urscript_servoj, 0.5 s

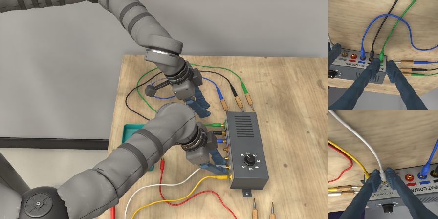R joints 82 11 -97 65 -144 74 -136, 750 -38 35, 53 0 -85, 0 100 0, 10. L joints 86 26 -91 83 -143 87 -143, 706 110 103, 47 0 -88, -1 100 0, 14. Camera 605 -450 811, -2 62 -79, 100 2 0
servoj([1.4286, 0.1998, -1.6845, 1.1306, -2.5062, 1.2858, -2.3799]) # right
rq_move(234) # right
servoj([1.5033, 0.4486, -1.5848, 1.4443, -2.4908, 1.5103, -2.5033]) # left
rq_move(227) # left

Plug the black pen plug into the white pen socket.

servoj([1.4562, 0.2821, -1.6927, 1.3430, -2.5670, 1.3787, -2.2986]) # right
rq_move(255) # right
servoj([1.4853, 0.3827, -1.5866, 1.3560, -2.4892, 1.4833, -2.5075]) # left
